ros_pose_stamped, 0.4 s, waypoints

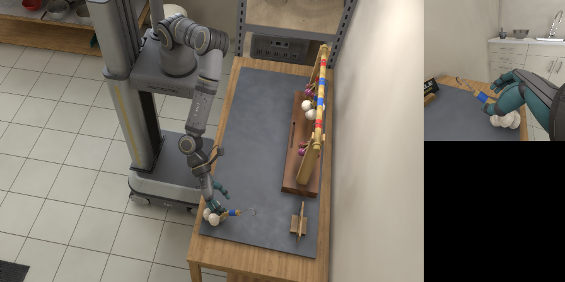R 353 -515 110, 71 -8 -70, -5 -100 7, 35, tips 13 16 104, 18 63 105, 3 64 105. Base. Camera 433 -1045 1219, -13 56 -82, 98 22 0
pose: {position: {x: 0.3530, y: -0.5148, z: 0.1099}, orientation: {x: 0.921, y: -0.009, z: 0.387, w: 0.041}}
gripper: {position: 0.0348}
thumb: {thumb_x: 0.0127, thumb_y: 0.0159, thumb_z: 0.1043}
index: {index_x: 0.0177, index_y: 0.0628, index_z: 0.1053}
middle: {middle_x: 0.0035, middle_y: 0.0637, middle_z: 0.1049}
base: {forward: 0.0000, left: 0.0000, turn_left: 0.000}

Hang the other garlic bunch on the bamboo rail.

pose: {position: {x: 0.3702, y: -0.5276, z: 0.0803}, orientation: {x: 0.928, y: -0.013, z: 0.370, w: 0.042}}
gripper: {position: 0.0219}
thumb: {thumb_x: 0.0129, thumb_y: 0.0221, thumb_z: 0.1042}
index: {index_x: 0.0177, index_y: 0.0547, index_z: 0.1053}
middle: {middle_x: 0.0035, middle_y: 0.0580, middle_z: 0.1050}
base: {forward: 0.0001, left: 0.0000, turn_left: 0.000}
